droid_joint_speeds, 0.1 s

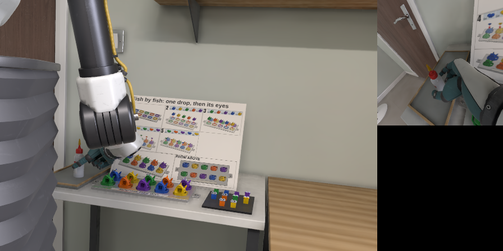R joints 0 12 87 63 -40 7, 480 -166 54, 21 80 -57, 97 -25 0, 29, tips 15 17 124, 15 77 126, 6 43 74, -10 41 63, -22 40 58. Torso joints 461. Base. Camera -623 -263 336, 97 -21 -13, -21 -98 6

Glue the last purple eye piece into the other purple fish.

[0.00, 0.00, 0.00, 0.00, 0.00, 0.00, 0.70, 0.000, 0.000, 0.000, 0.000, 0.000, 0.000, 0.000, 0.000, 0.000, 0.000, 0.000, 0.000, 0.000, 0.000, 0.000, 0.000, 0.000, 0.000, 0.00]
